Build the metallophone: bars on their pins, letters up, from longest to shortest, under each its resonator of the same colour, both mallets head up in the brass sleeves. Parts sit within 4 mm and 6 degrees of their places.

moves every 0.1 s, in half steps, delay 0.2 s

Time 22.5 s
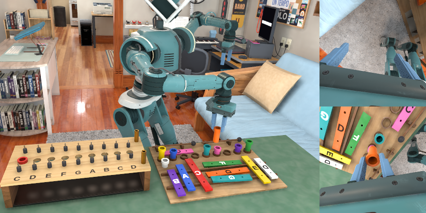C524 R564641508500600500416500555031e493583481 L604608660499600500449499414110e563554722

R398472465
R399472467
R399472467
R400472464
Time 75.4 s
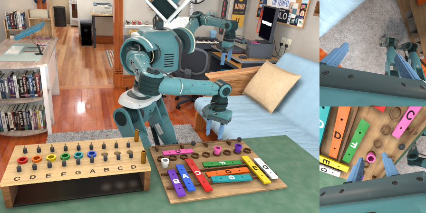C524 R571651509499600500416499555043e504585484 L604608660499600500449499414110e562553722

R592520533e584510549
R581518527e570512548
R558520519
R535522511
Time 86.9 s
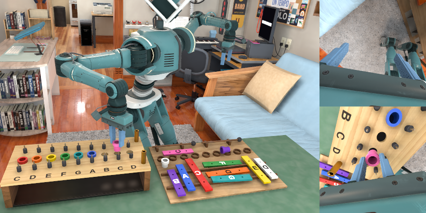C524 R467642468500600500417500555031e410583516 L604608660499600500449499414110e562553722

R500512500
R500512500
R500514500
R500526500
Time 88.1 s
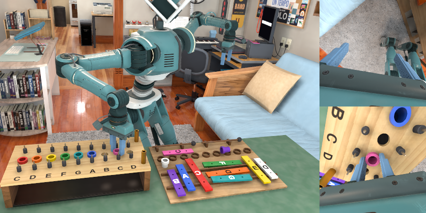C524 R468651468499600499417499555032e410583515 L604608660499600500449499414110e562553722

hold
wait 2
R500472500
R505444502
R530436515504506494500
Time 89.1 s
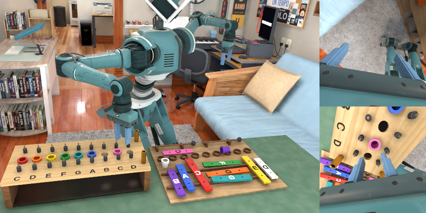C524 R477637472505600503420502560043e412584512 L604608660499600500449499414110e562553722

R600496540513516484500
R597512539513516484500
R595528540512518482500e537504465
R595534540512518482500
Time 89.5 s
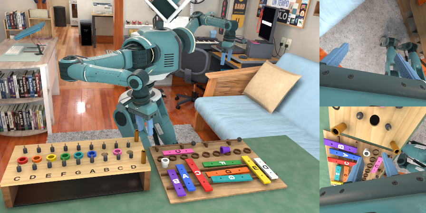C524 R499634481518598511429505571043e420583503 L604608660499600500449499414110e562553722

R596534537512518482500
R594536538510518483500
R594534538510518483500
R596534537512516482500
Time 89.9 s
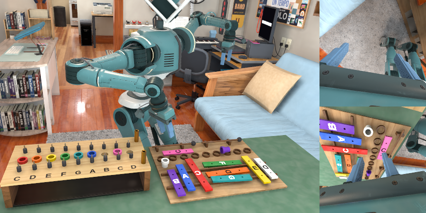C524 R520641490532593516441506580043e430582494 L604608660499600500449499414110e562553722

R595534536512516482500
R594534536510518483500
R594534536510518483500
R595534536510518483500
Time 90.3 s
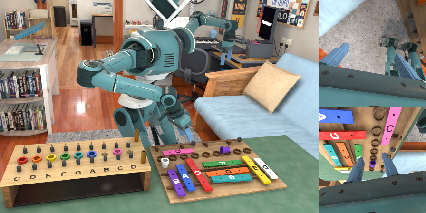C524 R541649499545587520452505588043e445581485 L604608660499600500449499414110e562553722

R595534534510518483500
R588530532510516483500
R577528528508514483500
R556526520506512489500
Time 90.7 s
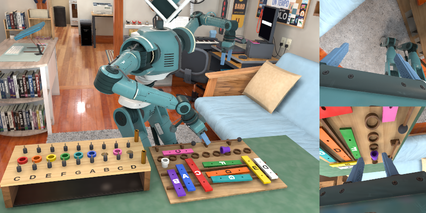C524 R562656508558579520465502594043e464585480 L604608660499600500449499414110e562553722

R533526512505508491500
R515516505
hold
hold
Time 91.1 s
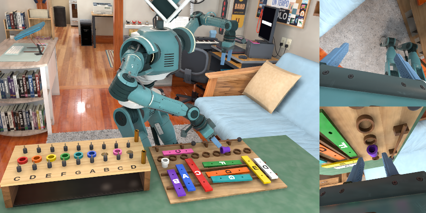C524 R572662512565573519472499596043e472590480 L604608660499600500449499414110e562553722

R499500498
R502502499
R506510499e513500499
R513518501e519502498
R519520503
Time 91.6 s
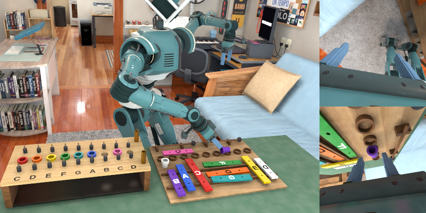C524 R573662512565573519472500596043e473590480 L604608660499600500449499414110e562553722

R519522505
R522526506
R524526505
R519522505
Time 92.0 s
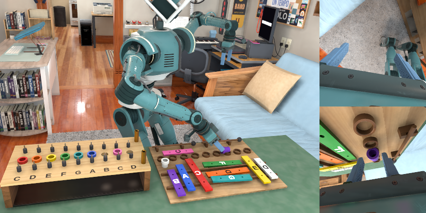C524 R577667513565573519472500596043e479593480 L604608660499600500449499414110e562553722

R512514503497500499500
hold
hold
hold
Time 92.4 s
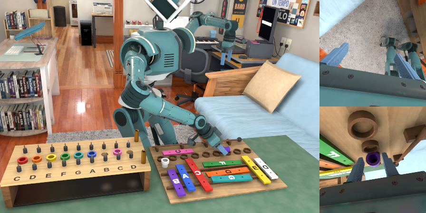C524 R581671514566573519472501596043e482596481 L604608660499600500449499414110e562553722

R500500500500500500481
hold
hold
hold
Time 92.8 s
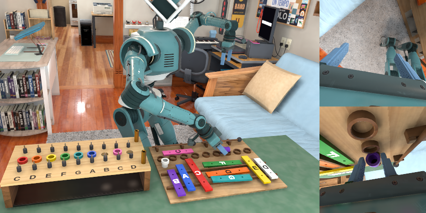C524 R581671514566573518472501596032e482596481 L604608660499600500449499414110e562553722

hold
hold
R500500500500500500504
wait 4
R500476500501502502500
R498456501502502506500
R498464501503506516500
R496486500504512529500e530470498
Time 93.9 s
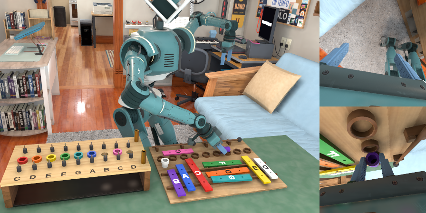C524 R581668514565574518473500596031e481593480 L604608660499600500449499414110e562553722

R494494502505514533500
R494492502503514533500
R493494505504514535500
R492496508506514534500
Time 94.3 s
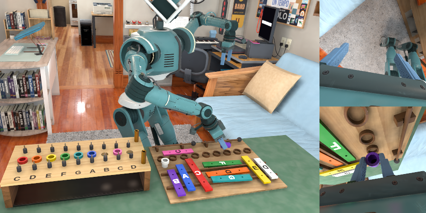C524 R579664514550585515482493598031e488587480 L604608660499600500449499414110e562553722

R492496508506514534500
R492496508503514533500
R493494509503514533500
R493492509504514535500
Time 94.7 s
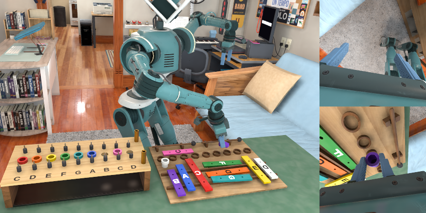C524 R578663516527595515496486599031e498585482 L604608660499600500449499414110e562553722

R494490507506514534500
R492492508505514533500
R491492510503514533500e548490521
R493492509503514533500
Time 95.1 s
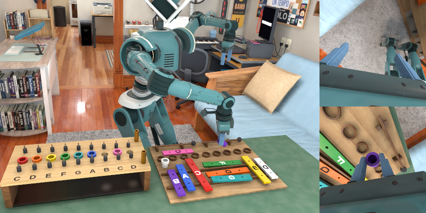C524 R576661517503599516511483598031e507584486 L604608660499600500449499414110e562553722

R495490509503514533500
R493490509506514534500
R492490512506514534500
R492492512503514533500
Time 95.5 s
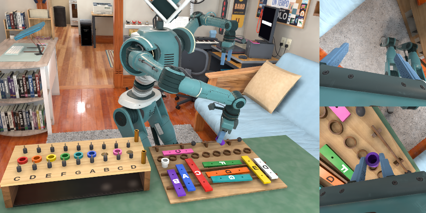C524 R575659520479596520526485596031e518583491 L604608660499600500449499414110e562553722

R493498509503514533500
R494504507503514533500
R493508505505512533500
R493508505506512534500
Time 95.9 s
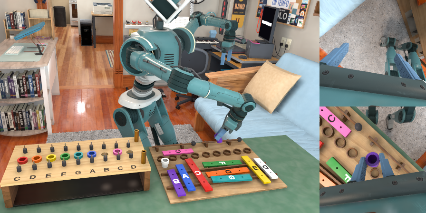C524 R573658522458587527539491591031e527587498 L604608660499600500449499414110e562553722

R495506504504514535500
R495510504503514532500
R496528502502508519500
R498546501
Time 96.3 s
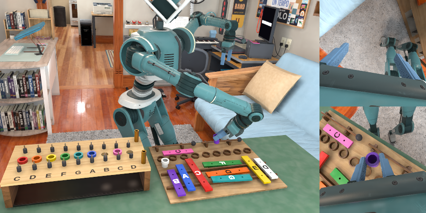C524 R572660523440572535550499587031e535594508 L604608660499600500449499414110e562553722

R500540500
R500524500
R500510500
hold
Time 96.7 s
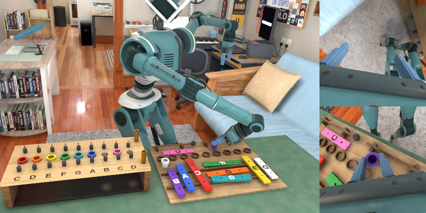C524 R571668523437568537552502585031e538600514 L604608660499600500449499414110e562553722

hold
R500500500500500500514
hold
hold
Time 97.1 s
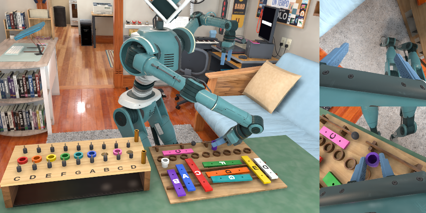C524 R571668523437568537552502585033e538601514 L604608660499600500449499414110e562553722

hold
R504498498
R516484491
R526472485
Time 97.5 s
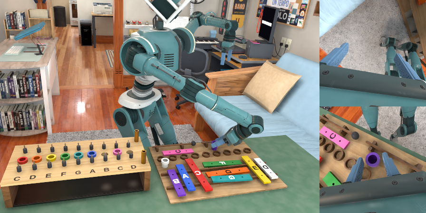C524 R571668523437568537552502585045e538601514 L604608660499600500449499414110e562553722

R519478490
hold
R499500498
hold
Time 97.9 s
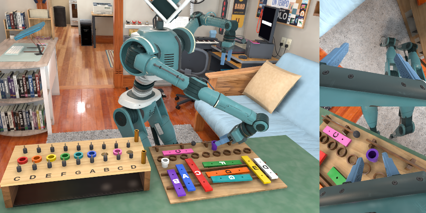C524 R575664521437568537552502585045e542601521 L604608660499600500449499414110e562553722

R500498500
R502488499498500496500
R501476497497500493500
R501476497491498484500
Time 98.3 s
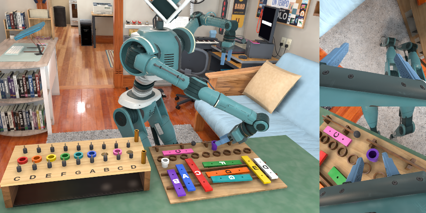C524 R575664521437569537552502586045e541600519 L604608660499600500449499414110e562553722

R502486499485498476497
R498490501486498471500
R497492503486498471500
R495494504486498471500
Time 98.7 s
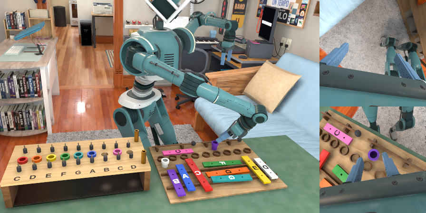C524 R576660520447580529551502586042e532589503 L604608660499600500449499414110e562553722

R493496505486496471500
R493496505486496471500e462464466
R493498505486498471500
R493498503486498471500
